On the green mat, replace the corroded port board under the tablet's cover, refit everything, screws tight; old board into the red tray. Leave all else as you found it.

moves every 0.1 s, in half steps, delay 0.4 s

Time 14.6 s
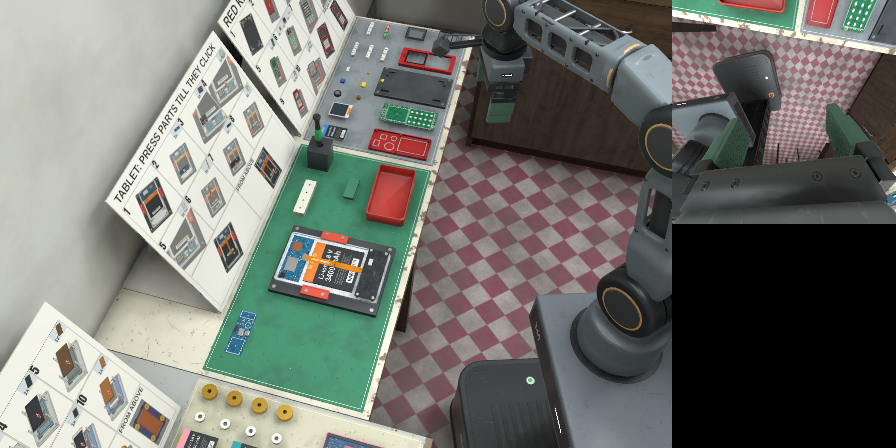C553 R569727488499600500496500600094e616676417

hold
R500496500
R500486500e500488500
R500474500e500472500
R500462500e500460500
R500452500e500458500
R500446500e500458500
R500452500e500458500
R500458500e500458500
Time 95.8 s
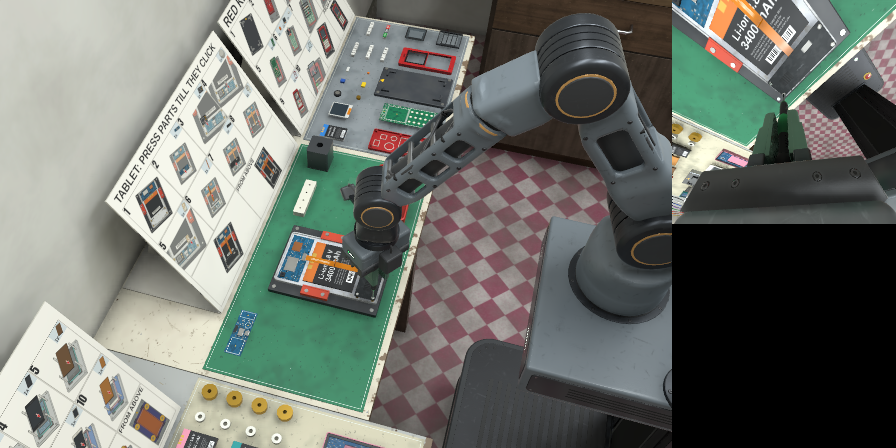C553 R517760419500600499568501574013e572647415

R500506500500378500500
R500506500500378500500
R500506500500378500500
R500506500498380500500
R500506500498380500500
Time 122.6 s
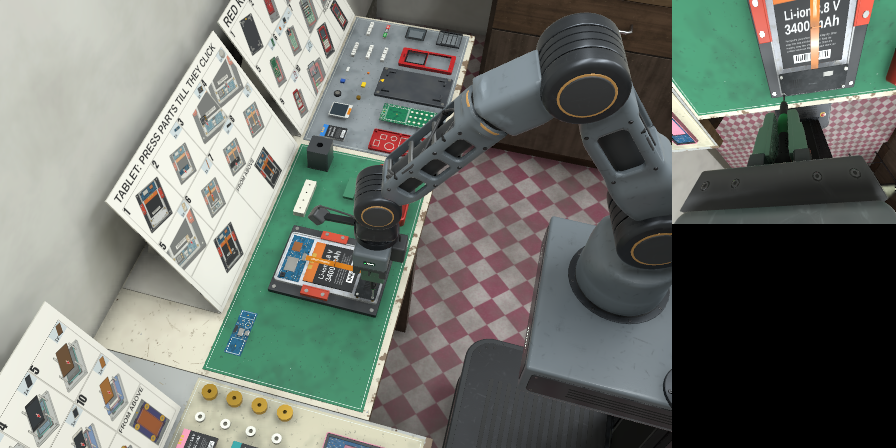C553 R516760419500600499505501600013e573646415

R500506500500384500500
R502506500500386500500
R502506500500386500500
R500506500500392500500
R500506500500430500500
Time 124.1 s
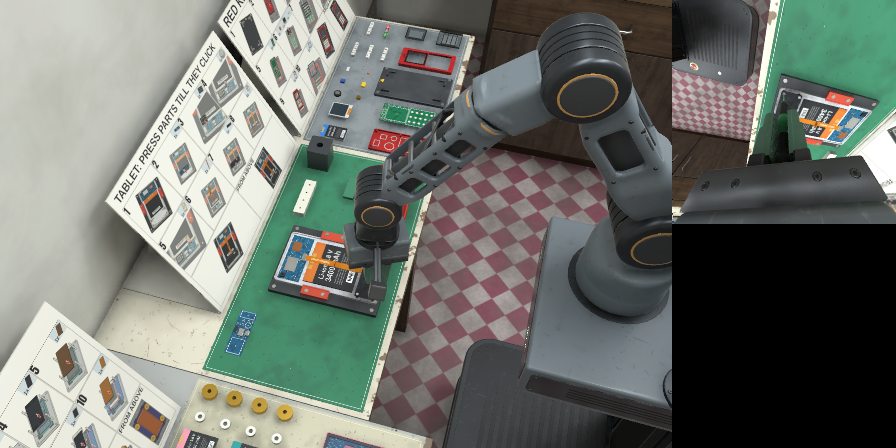C553 R516759419500600500401500484013e573646415

R492498502500616500500
R492498502500616500500
R492498502500618500500
R492498502500618500500
R490498502498618500500
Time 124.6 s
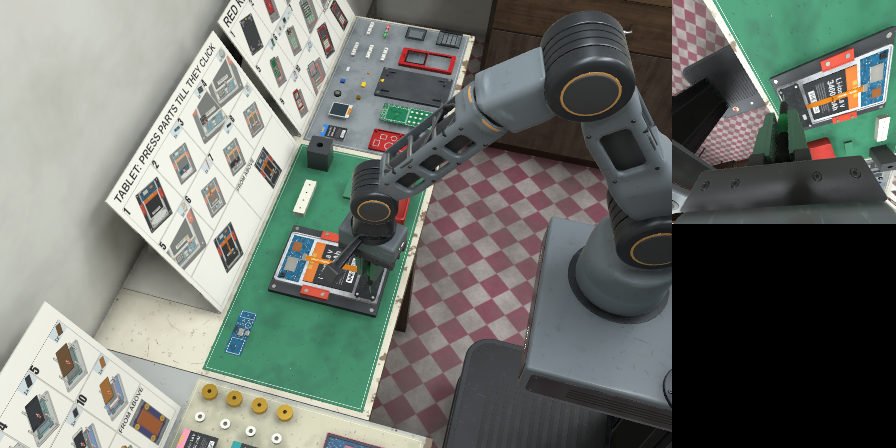C553 R515757420500600499424500565013e574646415

R490498502498618500500
R492498502500618500500
R492498502500618500500
R492498502500618500500
R492498502500618498500
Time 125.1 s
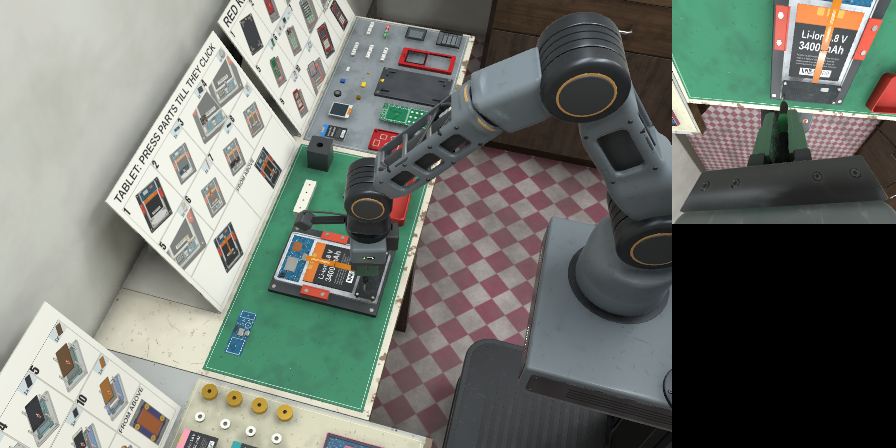C553 R512757420499600499522501598013e572647416

R492498502500618500500
R492500502500618500500
R494502501500616500500
R498504500500616500500
R500506500500606500500
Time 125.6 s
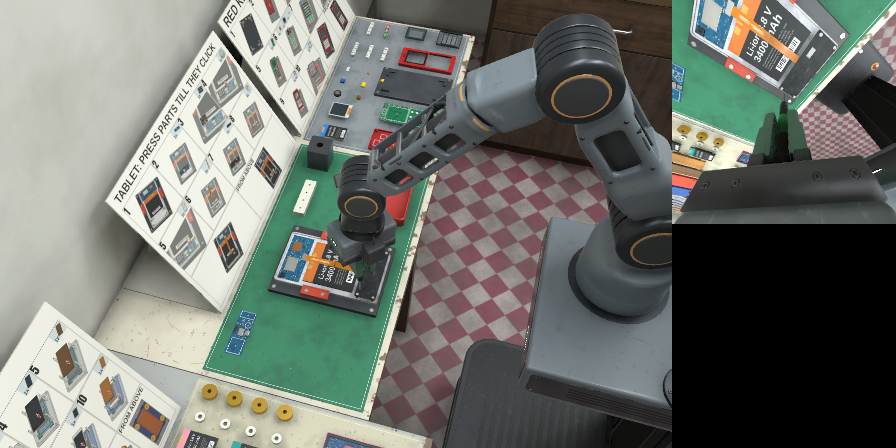C553 R510756421500600500596500526013e571647416

R500506500500590500500
R498504500500562502500
R500502500500536502500
R502500500500516500500
hold
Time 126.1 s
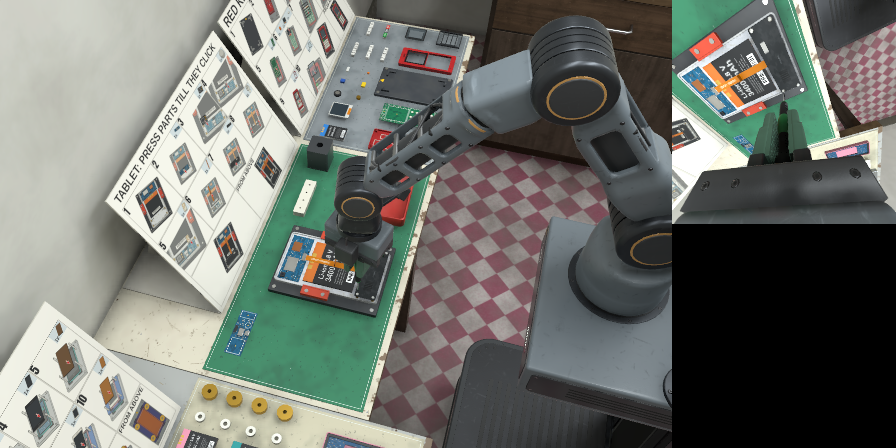C553 R510757421500600499576500435013e570648416

hold
hold
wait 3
R499506502
R499512502500502500500
R500512500
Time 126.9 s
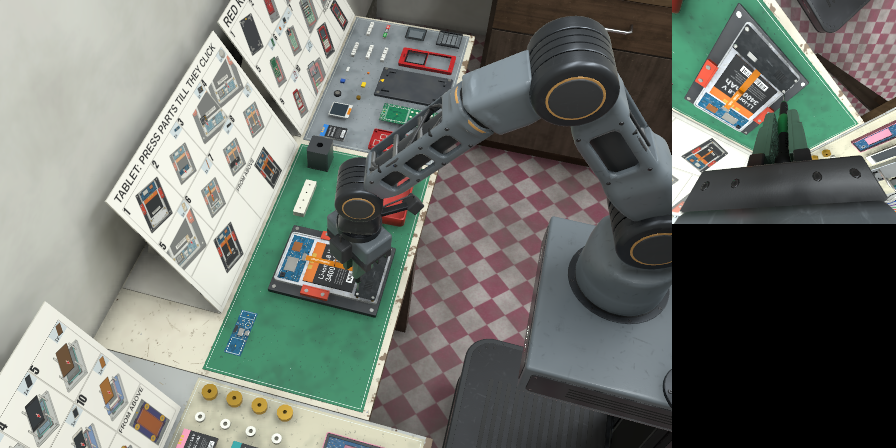C553 R510757421500600500564500423013e570648416

R500508500
R500508500
R500510500500492500500
R500506500500456500500
R500506500500426500500
R500506500500442500500
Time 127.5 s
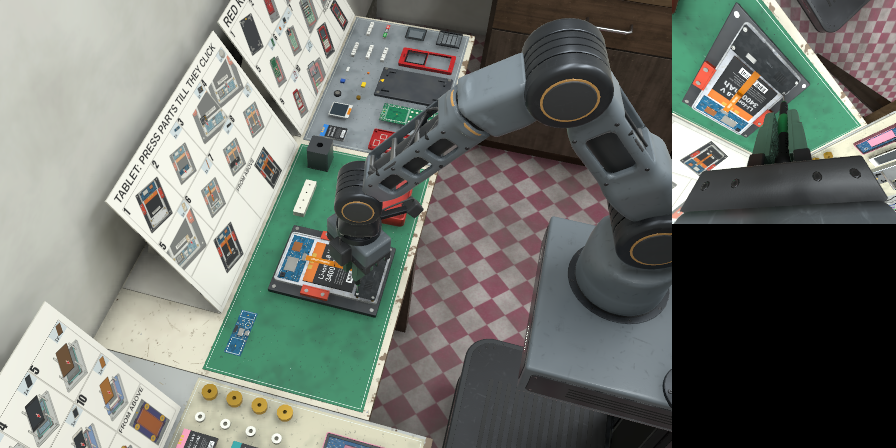C553 R510760421500600500563500422013e569649416

R500506500500476500500
hold
hold
R500506500500452500500
R500506500500402500500
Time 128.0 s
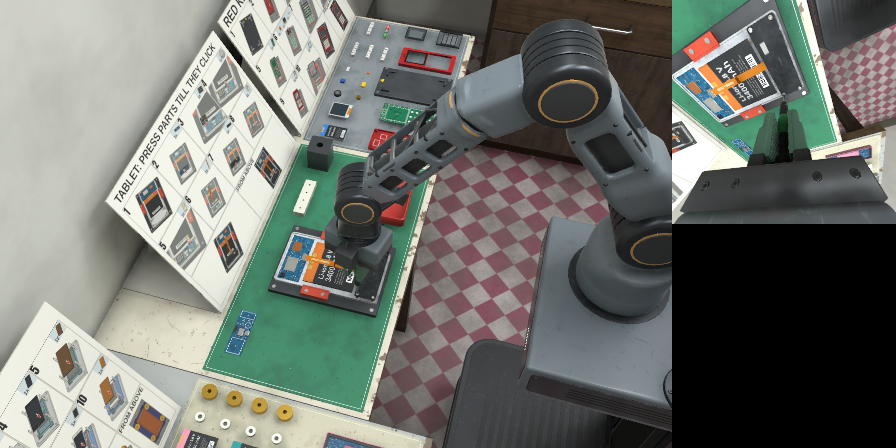C553 R510760421500600499587500451013e568649416

R500506500500380500500
R500506500500378500500
R500506500500378500500
R500506500500380500500
R500506502500380500500
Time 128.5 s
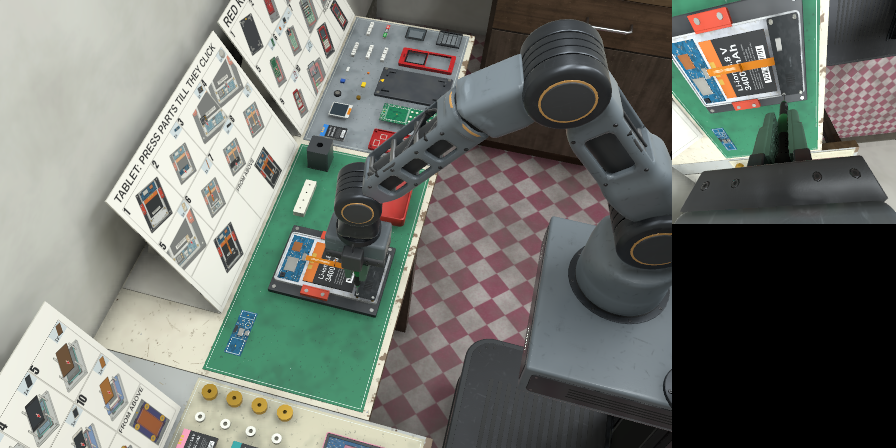C553 R510760421500600499600500495013e568649416

R500506502500378500500
R500506500500378500500
R500506500500378502500
R500506500500380502500
R500506500500380500500
